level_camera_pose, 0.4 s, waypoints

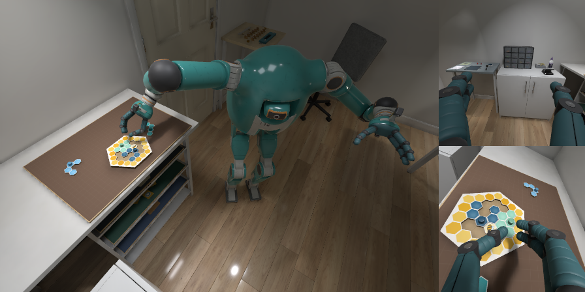R -357 660 625, -53 62 -58, -85 -36 39, 13, tips 0 -15 145, 12 15 146, -12 15 146. L 549 485 422, -47 7 -88, -88 3 48, 126, tips 0 75 145, 12 -74 147, -12 -74 147. Base. Camera 1596, 4 76 65, 100 -5 0
R411665406447562442415464539013t500500500i500500500m500500500 L637621356453507412412503548126t500500500i500500500m500500500 B500500500

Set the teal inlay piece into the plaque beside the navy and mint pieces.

R428668427462561431409462517017t500497501i500501501m500501501
